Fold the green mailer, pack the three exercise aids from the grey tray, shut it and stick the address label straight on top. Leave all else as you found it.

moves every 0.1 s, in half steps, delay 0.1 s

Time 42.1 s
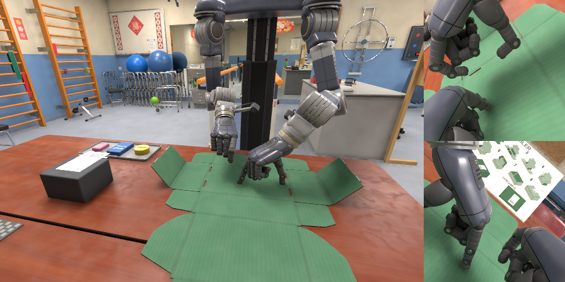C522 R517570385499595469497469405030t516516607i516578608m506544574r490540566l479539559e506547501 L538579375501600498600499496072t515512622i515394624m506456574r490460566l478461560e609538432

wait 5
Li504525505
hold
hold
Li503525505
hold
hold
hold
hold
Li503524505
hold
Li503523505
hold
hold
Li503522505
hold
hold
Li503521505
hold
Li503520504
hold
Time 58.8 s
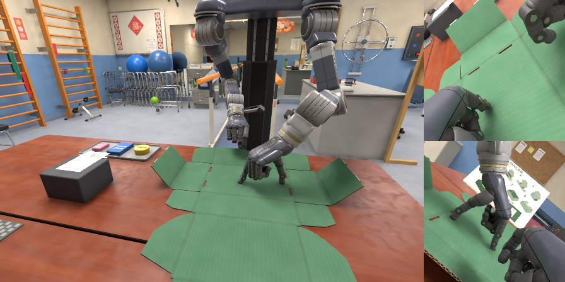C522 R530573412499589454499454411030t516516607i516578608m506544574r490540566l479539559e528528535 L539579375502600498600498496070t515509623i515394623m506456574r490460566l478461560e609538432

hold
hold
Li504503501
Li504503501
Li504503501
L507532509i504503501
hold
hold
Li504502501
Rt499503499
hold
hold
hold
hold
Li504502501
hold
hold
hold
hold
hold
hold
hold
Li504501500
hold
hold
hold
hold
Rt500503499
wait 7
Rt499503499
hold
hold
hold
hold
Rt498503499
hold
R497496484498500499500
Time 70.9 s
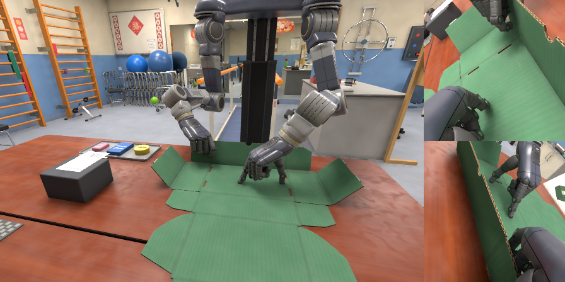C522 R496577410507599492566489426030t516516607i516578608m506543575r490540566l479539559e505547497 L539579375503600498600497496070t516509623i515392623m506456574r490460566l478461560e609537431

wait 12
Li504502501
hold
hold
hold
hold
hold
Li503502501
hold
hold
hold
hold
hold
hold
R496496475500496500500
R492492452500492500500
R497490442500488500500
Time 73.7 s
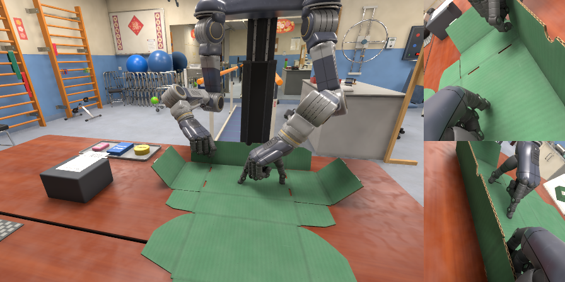C522 R496577407507599492567489427030t516516607i516578608m506543575r490540566l479539559e502547495 L539579375503600498600497496070t516509623i515392623m506456574r490460566l478461560e609537431

R511492440500482500500e427488448
R527494444500476500500
R538498452500474500500
R551500463498472499500
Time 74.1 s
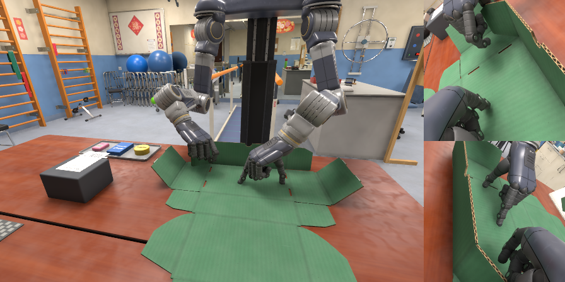C522 R497575395508599494576490436030t516516607i516578608m506543575r490540566l479539559e487545484 L539579375503600498600497496070t516509623i515392623m506456574r490460566l478461560e609537431

R558504474498470499500
R562506488499472502500t499501500 Li502502501
R563508503501472504500
R563510518502472505500m500499499
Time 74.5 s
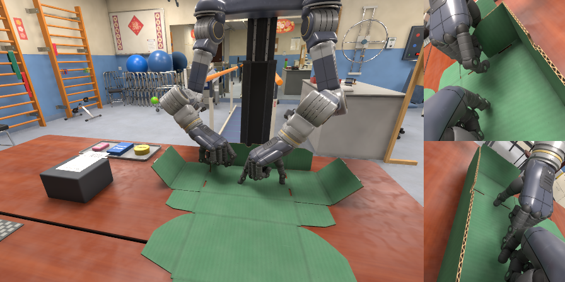C522 R509575389508600496589490455032t516514608i516578608m506544575r490540566l479539559e481542474 L539579375503600498600497496070t516509623i515392623m506456574r490460566l478461560e609537431

R560510528502474505500t501504498
R553512536503476503500 Li503503501
R545514540504480501500t506506497m500498498
R533512527502490501500t509506497
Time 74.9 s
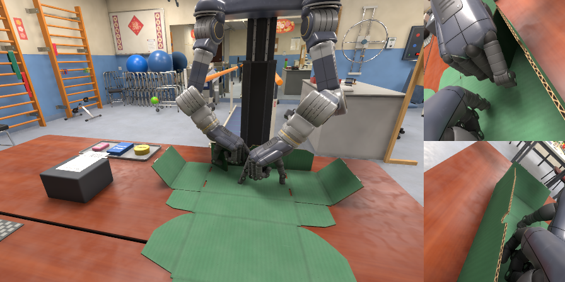C522 R520577394504600498597496474033t509513608i516578608m507545575r490540566l479539559e482541471 L539579375502600498600498496070t516510623i515393623m506456574r490460566l478461560e609537432

R521512514t510505497 Li501501500
Rt512505497m499497499 Li500499499
Rt513505496
R513512505503504499500t514505496m499496499 Li499498499
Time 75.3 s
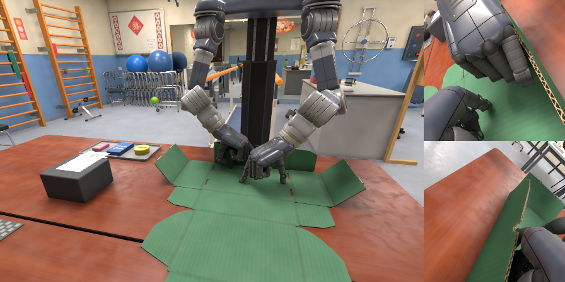C522 R523577397503600498598497481032t509515608i516578608m507545574r490540566l479539559e482542472 L539579375501600499600499495070t515511622i517395624m506456574r490460566l478461560e610537432

Rt515505495
Rt516506495 Li498497498
Rt517506495m499495499
Rt518506494 Li498496498
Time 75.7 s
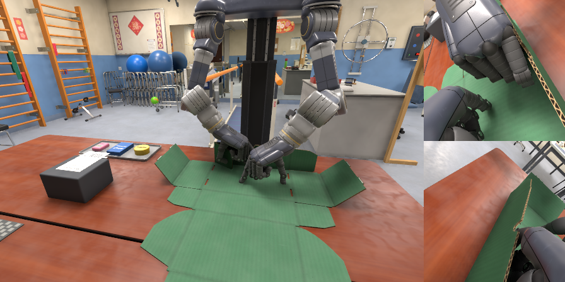C522 R523577397502600498598498482031t509515608i516578608m507545574r490540566l479539559e482541471 L540579375501600499600499495070t515511622i516395624m506456574r490460566l478461560e610537432

hold
Rt518506493
Rm498494499 Li498495497
Li498495497
Rt518507492
Li498494497
Rt519507492
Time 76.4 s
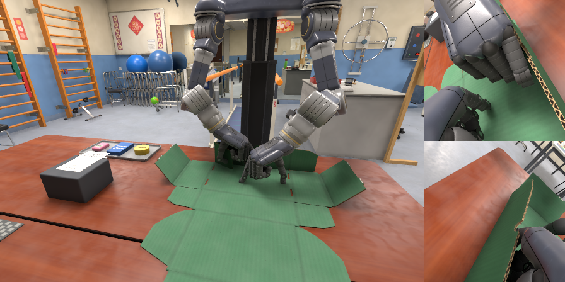C522 R523577397501600498598499483031t510516608i516578608m507545574r490540566l479539559e482541471 L540579375502600499600498495070t515510622i516394623m506456574r490460566l478461560e610537432

Rm497493499
hold
R501506492503516491500 Li497494496
R483498475502524488500 Li497493496
R462490465503530486500t513503498i500499500m499496499
R443482463502530484500t507503499i500496499m500498497r500500499l500500499
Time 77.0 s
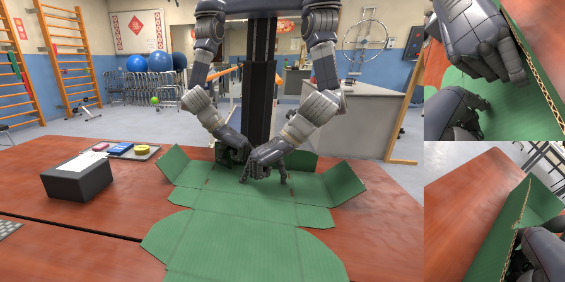C522 R522577395502600497598497479031t511516609i516578608m506545575r490540566l479539559e482542472 L540579376502600499600498494070t513510622i515393623m506456574r490460566l478461560e610537432

R442470479504522484500t503506499i501493498m500499496r500500497l500500497
R439464497503516492500t498500498i500502500m500501501r500500501l500500501 Li498495497
R449444505501512496500t498498499m500501502r500500501
R464424504501510498500t499497499i499504501r500500502l500500502
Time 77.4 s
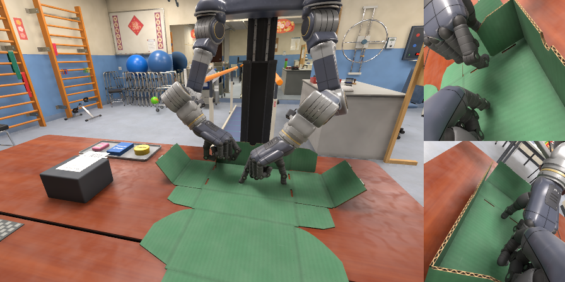C522 R510571390509599496593490464024t517519608i517573607m506543572r490540564l479539558e480541472 L540579375502600499600498494071t514510622i515392623m506456574r490460566l478461560e610537432

R465424485502508501500e465480473
R455442459502506501500
R449468435502506501500
R451492419500506500500
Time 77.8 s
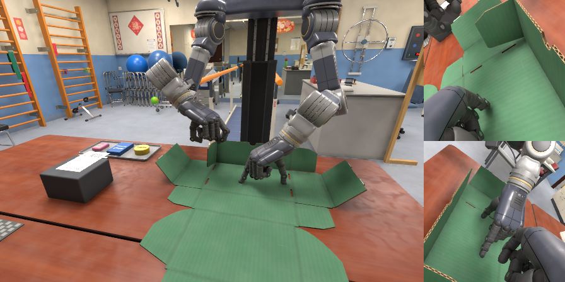C522 R501555387509599496590490459029t516517607i516578608m506543574r490540566l479539560e473537466 L540579375502600499600498494071t514510622i515392623m506456574r490460566l478461560e609537431

R451506412500504500500
R449510412500504500500
R451526419498506499500
R455548431 Li498496497
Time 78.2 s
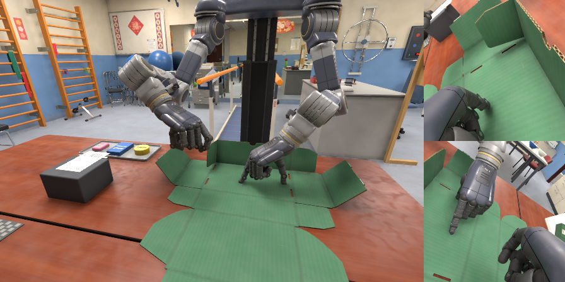C522 R489555369509599496589490455029t516517607i516578608m506543574r490540566l479539560e467525452 L540579375502600499600498494071t514510622i515392623m506456574r490460566l478461560e610537432

R465574456 Li499496497
R475592480499502502500
R482592496
R487578502
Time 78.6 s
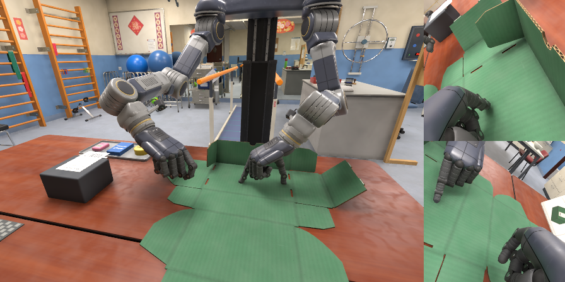C522 R482569358510599496588489453029t516517607i516578608m506543574r490540566l479539560e468519443 L540579375502600499600498494071t514510622i515392623m506456574r490460566l478461560e610537432

R493550502
R497520501
hold
hold
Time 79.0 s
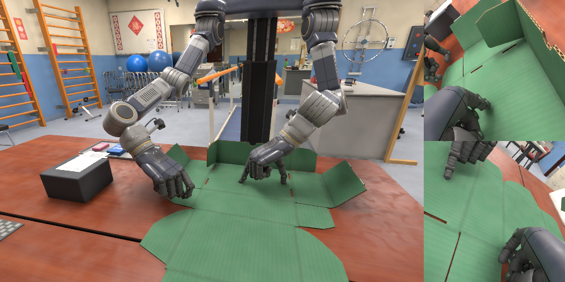C522 R480580359509599495588490453029t516517607i516578608m506543574r490540566l479539560e470518442 L540579375502600499600498494071t514510622i516392623m506456574r490460566l478461560e610537432

R500502500 Li498496497
hold
hold
R498504499
hold
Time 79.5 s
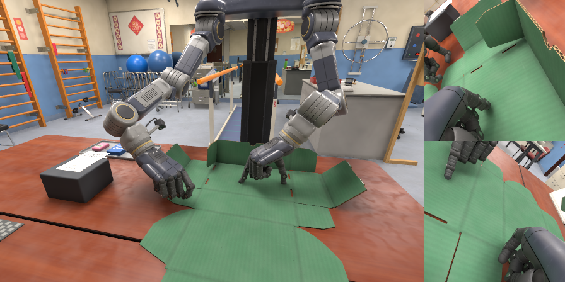C522 R480581359509599495588490453029t516517607i516578608m506543574r490540566l479539560e470519442 L540579375502600499600498494071t514510622i515392623m506456574r490460566l478461560e610537432

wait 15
Li497496498
hold
hold
Li499499499
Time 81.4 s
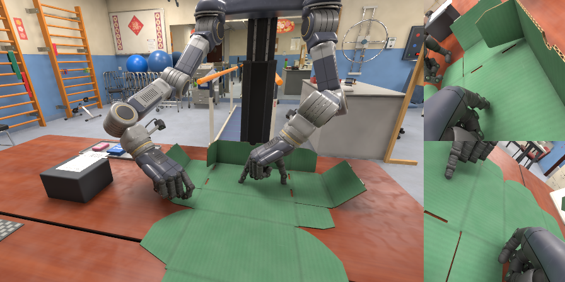C522 R480581359509599495588490453029t516517607i516578608m506543574r490540566l479539560e470518442 L540579375502600499600498494071t514510622i515391622m506456574r490460566l478461560e609537431

Li499501500
Li499502500
Li500504501
Li500505502
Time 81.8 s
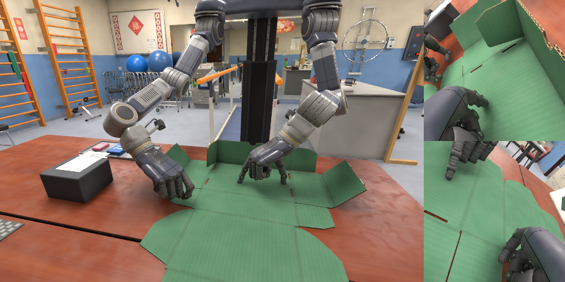C522 R480581359509599495588490453029t516517607i516578608m506543574r490540566l479539560e470518442 L540579375503600499600497495073t514511622i514388621m506456574r490460566l478461560e609537431

Li500506503
Li500507503
R500502500 Li500508503
R502508513500506500500 Li500509504
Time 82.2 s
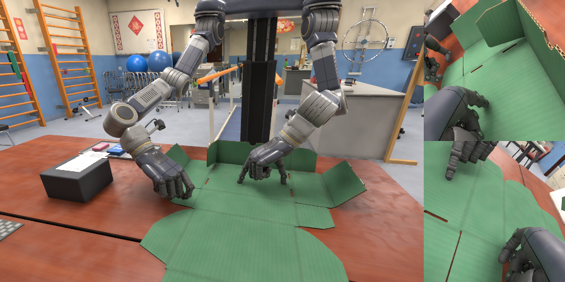C522 R480581359509599495588490453029t516517607i516578608m506543574r490540566l479539560e470518442 L540579375503600499600497495073t514511622i514389621m506456574r490460566l478461560e609537431

R504516529500514500500 Li500510504
R506514525500512500500 Li500511504
R509506510 Li500511504
R515506499 Li501512504
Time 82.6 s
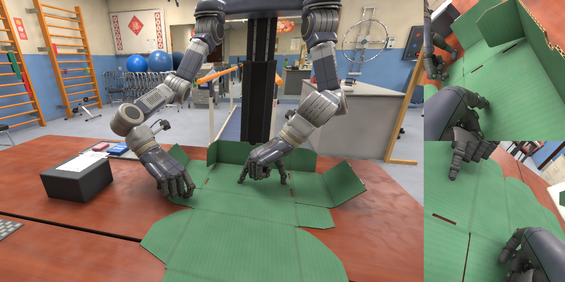C522 R480582363509599494584490447029t515517607i516578608m506543574r490540566l479539560e470526449 L539579375502600499600498495073t514512622i514390622m506456574r490460566l478461560e609537432

R521506495t501499501e501498498 Li501512504
R518504496 Li501513504
Rt502500500 Li501514505
R510502497
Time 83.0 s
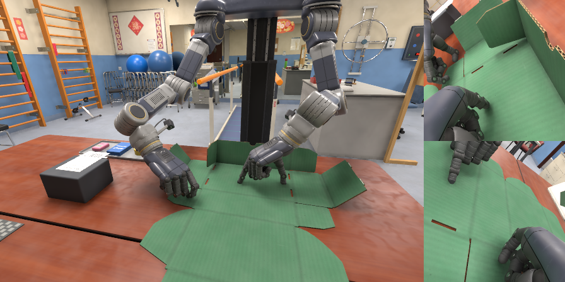C522 R483582362508600494584490447031t515515607i516578608m506543574r490540566l479539560e470526450 L539579375502600499600498495074t514512622i514391622m506456574r490460566l478461560e609537432

R509498499t503502499 Li501514505
R509494499 Li501515505
R511488500t503503499
R516472497t503504498
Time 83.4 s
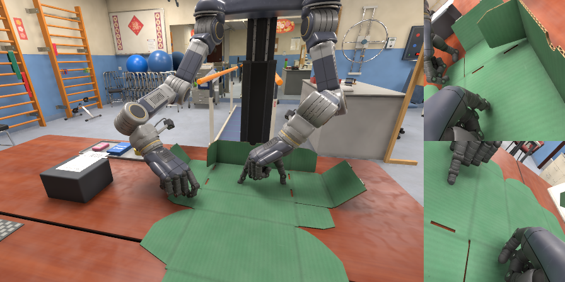C522 R483582362508600495584490447032t515514608i516578608m506543574r490540566l479539560e470526450 L539579375501600499600499495073t515513622i515393623m506456574r490460566l478461560e609537432

R525456494 Li501514504
R539450491t504505497 Li502515504
R555456490
R569472486t504505498
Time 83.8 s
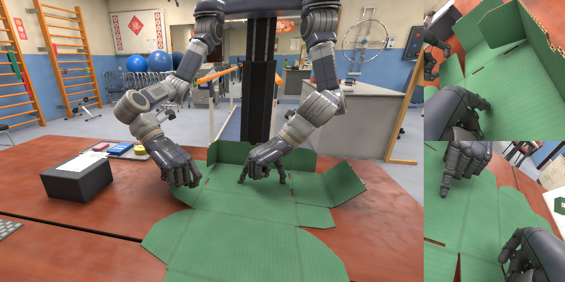C522 R485573361508599494584490447032t515514608i516578608m506543574r490540566l479539560e470526450 L539579375501600499600499495072t516512622i514394623m506456574r490460566l478461560e609538432

R576494485t504504498 Li502514504
R580518484
R577538485
R567550486t501497501 Lt502496501i503514504
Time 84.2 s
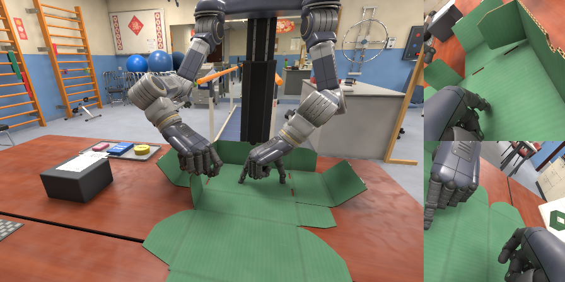C522 R499565358508600494584490447024t518521605i516578608m506543574r490540566l479539560e473525447 L539579375501600498600499496071t516511622i514394623m506456574r490460566l478461560e609537432

R554534485t500497501
R541542491t499497501 Li502515504
R530548494t498497501
R517536495t498498500 Lt500496501
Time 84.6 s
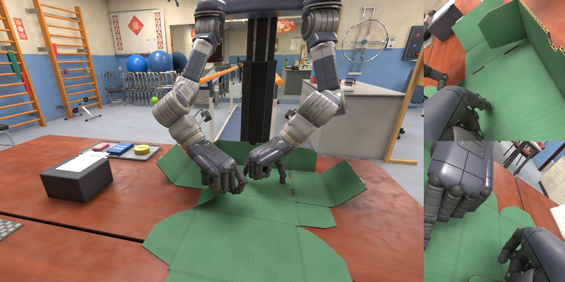C522 R512576355509600495584490447028t518518606i516578608m506543574r490540566l479539560e480526445 L539579375501600499600499496071t518511622i515394623m506456574r490460566l478461560e610538432

hold
Rt499499500
Rt498499500 Li501516504
Lt499496500
hold
Lt499496501
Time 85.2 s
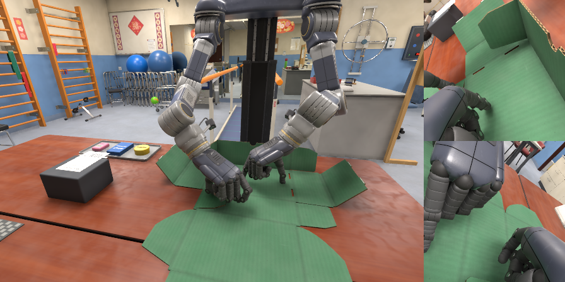C522 R514580355509599495584490447030t516516607i516578608m506543574r490540566l479539560e481526444 L539579375501600499600499496071t517511622i515394623m506456574r490460566l478461560e609538432

hold
hold
Li502516504
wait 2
Lt499495501
Li503515504
hold
Lt498496501
hold
Li502515504
hold
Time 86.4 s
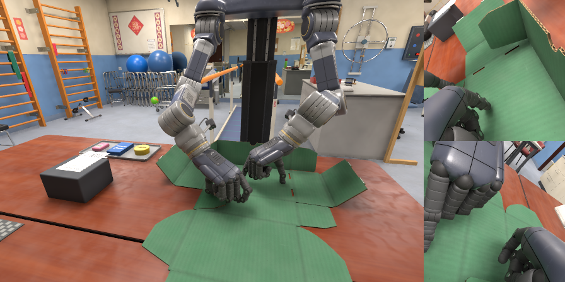C522 R514580355509599495584490447030t516516607i516578608m506543574r490540566l479539560e481526444 L539579375501600499600499496071t517511623i515394623m506456574r490460566l478461560e609538432

hold
Lt497496500
hold
hold
hold
Rt500499500 Lt497495501
Rt501500500
Lt496495501
hold
hold
Rt500499500
hold
Lt495495501
hold
Rt499500500
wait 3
R494478500500498500500 Lt495495501
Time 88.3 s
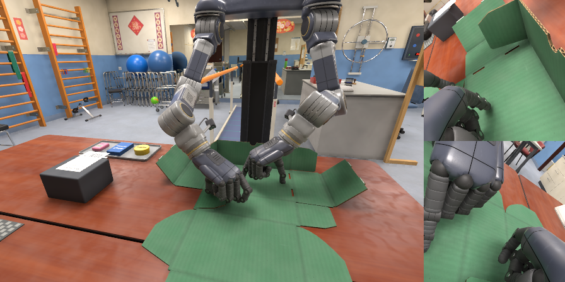C522 R514580355509599495584490447030t516516607i516578608m506543574r490540566l479539560e481526444 L539579375501600499600499497071t516511622i515394623m506456574r490460566l478461560e609538432

R482454502
R466450507500498500500 Lt494495500
R452460510t501500500e469494510 Li503515504
R443470511 Lt495496500
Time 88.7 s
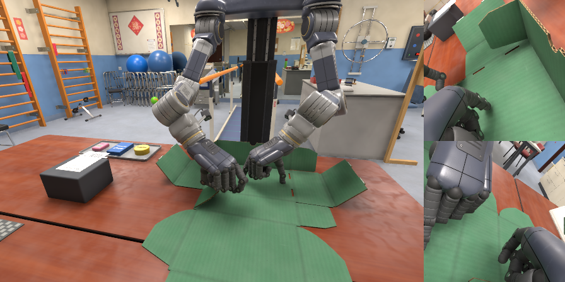C522 R510572356509599494585490448030t515516607i516578608m506543574r490540566l479539560e478526445 L539579375501600499600499497071t516511622i515394623m506456574r490460566l478461560e609538432

R442470513 Lt495496500
R459448513501498498500
R478424515499496497500
R473430539498490495500
